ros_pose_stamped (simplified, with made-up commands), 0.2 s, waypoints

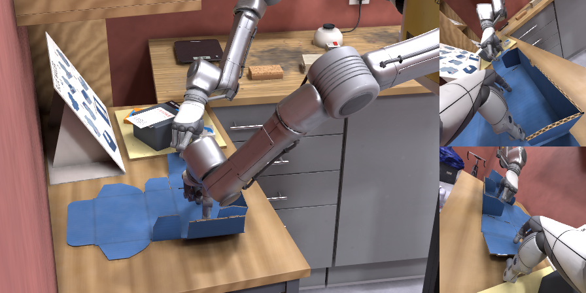R 638 -235 17, 14 19 -97, 57 79 24, 24, tips 15 23 122, 17 79 123, 7 47 80, -11 44 71. L 665 25 17, 1 -1 -100, 5 100 -1, 63, tips 10 4 134, 16 -104 136, 7 -47 75, -11 -44 67. Base. Camera 985 1333 911, -23 -85 -47, -96 27 -1
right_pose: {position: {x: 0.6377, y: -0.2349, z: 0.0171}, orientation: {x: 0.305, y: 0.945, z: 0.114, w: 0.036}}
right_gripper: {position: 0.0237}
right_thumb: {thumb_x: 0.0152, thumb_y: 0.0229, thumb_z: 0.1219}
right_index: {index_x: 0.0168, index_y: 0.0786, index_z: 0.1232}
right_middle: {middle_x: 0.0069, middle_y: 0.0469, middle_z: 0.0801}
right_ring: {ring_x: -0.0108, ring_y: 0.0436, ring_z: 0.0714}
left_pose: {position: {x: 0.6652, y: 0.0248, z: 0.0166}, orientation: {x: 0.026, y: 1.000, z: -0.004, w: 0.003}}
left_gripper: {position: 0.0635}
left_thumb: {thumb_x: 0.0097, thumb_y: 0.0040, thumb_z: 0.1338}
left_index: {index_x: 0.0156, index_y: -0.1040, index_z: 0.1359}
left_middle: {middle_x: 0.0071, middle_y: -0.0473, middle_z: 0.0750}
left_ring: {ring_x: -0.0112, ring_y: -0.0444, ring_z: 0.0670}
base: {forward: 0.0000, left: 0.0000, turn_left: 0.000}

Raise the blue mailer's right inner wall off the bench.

right_pose: {position: {x: 0.6402, y: -0.2234, z: 0.0118}, orientation: {x: 0.306, y: 0.945, z: 0.113, w: 0.034}}
right_thumb: {thumb_x: 0.0154, thumb_y: 0.0228, thumb_z: 0.1219}
right_index: {index_x: 0.0168, index_y: 0.0792, index_z: 0.1240}
right_middle: {middle_x: 0.0069, middle_y: 0.0470, middle_z: 0.0802}
right_ring: {ring_x: -0.0108, ring_y: 0.0437, ring_z: 0.0708}
left_pose: {position: {x: 0.6638, y: 0.0263, z: -0.0026}, orientation: {x: 0.027, y: 1.000, z: 0.007, w: 0.000}}
left_gripper: {position: 0.0488}
left_thumb: {thumb_x: 0.0097, thumb_y: -0.0025, thumb_z: 0.1347}
left_index: {index_x: 0.0162, index_y: -0.0996, index_z: 0.1366}
left_middle: {middle_x: 0.0071, middle_y: -0.0473, middle_z: 0.0754}
left_ring: {ring_x: -0.0112, ring_y: -0.0444, ring_z: 0.0665}
base: {forward: 0.0000, left: 0.0001, turn_left: 0.000}
